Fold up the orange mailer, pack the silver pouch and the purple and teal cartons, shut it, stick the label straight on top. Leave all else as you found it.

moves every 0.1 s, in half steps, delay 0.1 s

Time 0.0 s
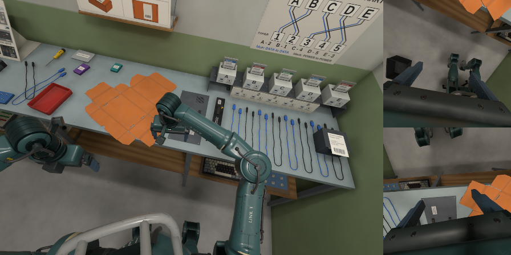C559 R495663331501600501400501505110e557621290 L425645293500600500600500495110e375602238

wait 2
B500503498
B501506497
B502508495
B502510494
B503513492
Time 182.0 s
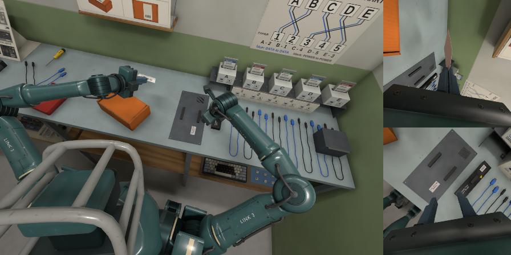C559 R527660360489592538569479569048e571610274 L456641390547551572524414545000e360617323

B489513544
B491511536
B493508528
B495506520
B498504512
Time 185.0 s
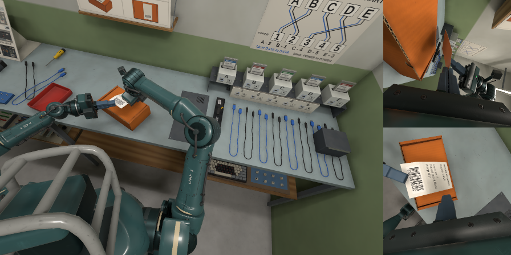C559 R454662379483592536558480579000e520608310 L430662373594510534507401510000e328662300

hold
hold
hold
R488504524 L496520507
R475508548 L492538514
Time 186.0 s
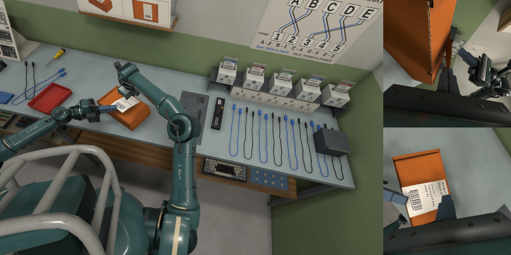C559 R445669392484592536558480579000e505618318 L428674374594510533507401510000e329670299

R482542513
R490538507 L500500500
R496530501500502500500
R500514500
hold
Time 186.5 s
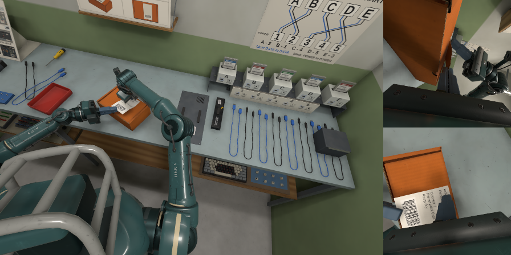C559 R442678394484592536559480578000e502623319 L428675374594510534507401510000e329671299

hold
R500508500 L499498499501500499510
R500510500 L496496493e497508492
L484496479e487506476
R501512501e497498497 L473496468e478502462
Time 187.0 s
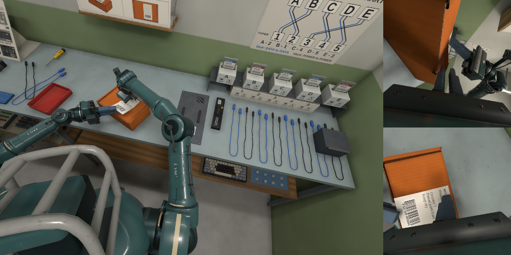C559 R442678394483592536559480578000e502623319 L426674372594510534507401510010e328672296

Re499498499 L457488466e474492452
R501510501 L445480468
R501500501 L442468474
R500490497 L447460479
R486488478 L462464485
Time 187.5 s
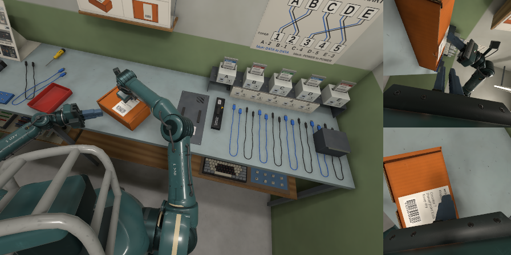C559 R442677394484592536559480578000e502622319 L413667364594510534507401510010e320665283

R473494459 L474472489
R478510471 L487486496
R494520492 L497496500
R501518501
R501508501
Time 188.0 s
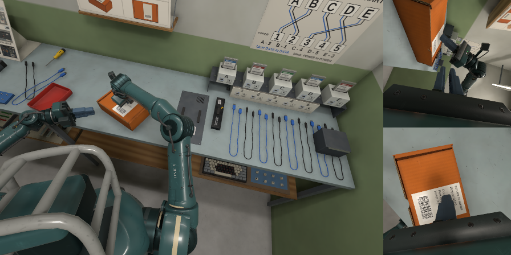C559 R438678388484592536559480578000e502619318 L409663362594510533507401510010e319662280

R503498503
R500488500
R486488478
R470496456
R478510471
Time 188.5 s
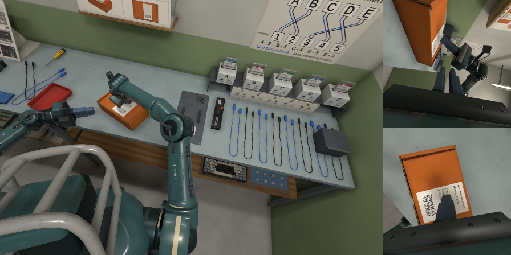C559 R435676383484592536559480578000e501617316 L409663362594510533507401510010e319662280

R494520492
R501516501
hold
R501498501
R500488497
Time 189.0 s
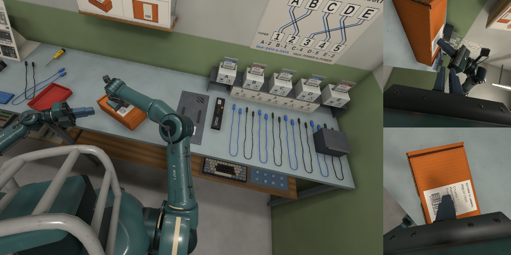C559 R434678382484592536559480578000e501617316 L409663362594510533507401510010e319662280

R486486478
R471496458
R477510469
R494520492
R501516501
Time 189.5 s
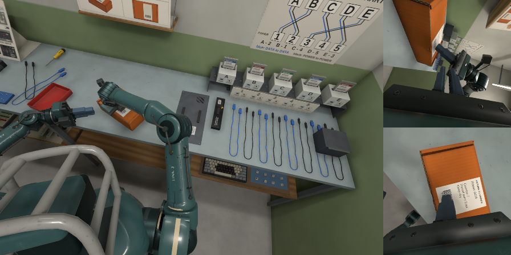C559 R430678376484592536559480578000e500614315 L409663362594510533507401510010e319662280

hold
hold
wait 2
R500482503500500500530e496490493 L499500501500500500530
R501458501
R508442497
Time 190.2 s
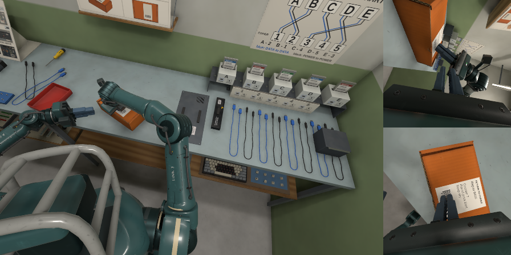C559 R430674377484592536559480578013e500613314 L409663363594510533507401510019e319662280

R521442493
R535442490
R551444485
R565444480
R569450475
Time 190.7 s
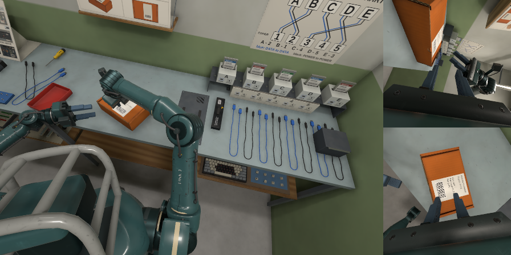C559 R442658373483592536559480578030e511605308 L409663362594510533507401510040e319662280

R545470483
hold
R499502501
hold
hold
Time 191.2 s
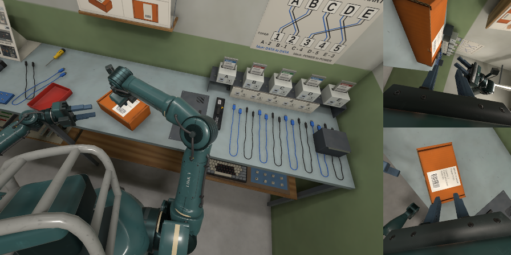C559 R448654371483592536559480578030e517603306 L409663362594510533507401510040e319662280

R500500500
hold
hold
hold
hold
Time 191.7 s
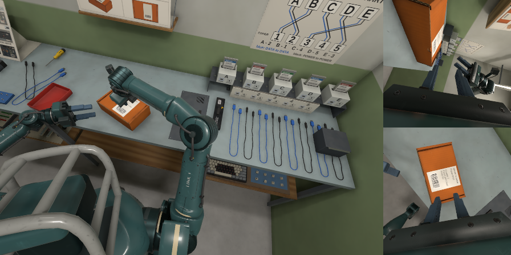C559 R448654371484592536559480578030e517603306 L409663362594510533507401510040e319662280

hold
hold
hold
hold
hold
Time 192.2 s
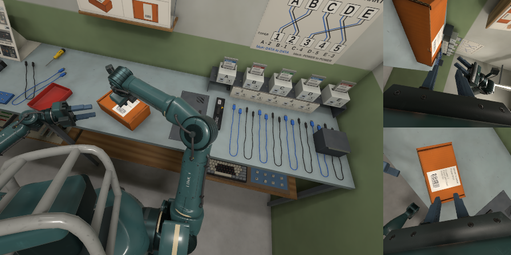C559 R448654371484592536559480578030e517603306 L409663362594510533507401510040e319662280

done
